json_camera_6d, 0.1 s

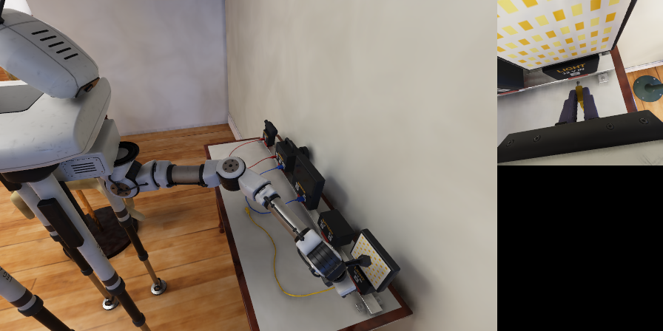R 299 359 737, 50 57 65, 28 60 -75, 12. Base. Camera 805, 2 -79 -62
{"arm": {"position": [0.299, 0.359, 0.737], "rotation": [0.819, -0.555, -0.142, 0.279, 0.603, -0.747], "gripper": 0.012}, "base": [0.000, 0.000, 0.000]}

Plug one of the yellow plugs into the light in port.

{"arm": {"position": [0.305, 0.358, 0.741], "rotation": [0.819, -0.556, -0.142, 0.280, 0.603, -0.747], "gripper": 0.000}, "base": [0.000, 0.000, 0.000]}
